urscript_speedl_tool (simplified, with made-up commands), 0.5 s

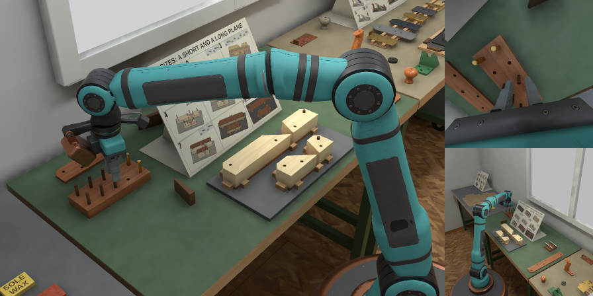R -268 806 991, 0 100 0, 48 0 -88, 26. Base. Camera 1730, 0 60 80, 100 1 0

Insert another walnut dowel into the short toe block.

speedl(in_tool([0.000, 0.000, 0.007, 0.00, 0.00, 0.00]), a=5)
rq_move(255)
set_base([0.000, 0.000, 0.000])
